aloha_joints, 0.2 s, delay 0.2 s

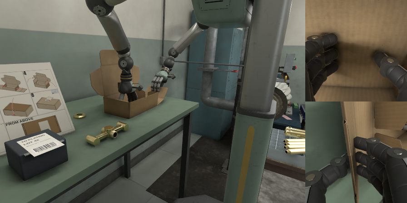R joints 68 53 -116 76 -22 37 31, 485 -245 61, -2 72 -70, -1 70 72, 0, tips 0 -11 144, 23 4 146, 0 4 147, -23 5 145. L joints 73 12 -117 78 -57 -10 68, 478 56 21, -1 0 -100, -1 100 0, 50, tips 0 34 145, 23 -34 147, 0 -33 147, -23 -33 147. Torso joints 887. Base. Camera -155 791 336, 52 -81 -28, -84 -55 2
[1.272, 0.207, -2.040, 1.364, -0.992, -0.177, 1.186, 0.39, 0.000, 0.034, 0.145, 0.023, -0.034, 0.147, 0.000, -0.033, 0.147, -0.023, -0.033, 0.147, 1.179, 0.921, -2.031, 1.334, -0.390, 0.652, 0.547, 0.00, 0.000, -0.011, 0.144, 0.023, 0.004, 0.146, 0.000, 0.004, 0.147, -0.023, 0.005, 0.145, 0.887, 0.000, 0.000, 0.000]

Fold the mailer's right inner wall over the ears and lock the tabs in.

[1.261, 0.199, -2.048, 1.339, -0.987, -0.171, 1.176, 0.45, 0.000, 0.037, 0.146, 0.023, -0.033, 0.147, 0.000, -0.037, 0.148, -0.023, -0.040, 0.148, 1.313, 0.949, -2.030, 1.576, -0.481, 0.444, 0.661, 0.00, 0.000, 0.012, 0.132, 0.023, -0.007, 0.140, 0.000, -0.011, 0.139, -0.023, -0.007, 0.140, 0.886, 0.000, 0.000, 0.000]
